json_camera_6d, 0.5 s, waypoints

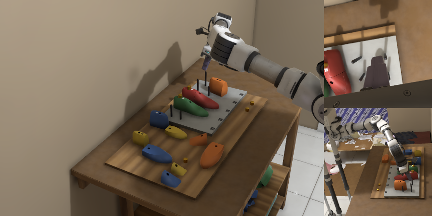R 186 -177 1759, -23 73 64, 48 -49 73, 0. Base. Camera 928, -4 -84 -54
{"arm": {"position": [0.186, -0.177, 1.759], "rotation": [-0.848, -0.477, 0.233, 0.476, -0.491, 0.729], "gripper": 0.000}, "base": [0.000, 0.000, 0.000]}

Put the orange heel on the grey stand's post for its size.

{"arm": {"position": [0.232, -0.146, 1.724], "rotation": [-0.735, -0.565, 0.376, 0.651, -0.429, 0.627], "gripper": 0.052}, "base": [0.000, 0.000, 0.000]}
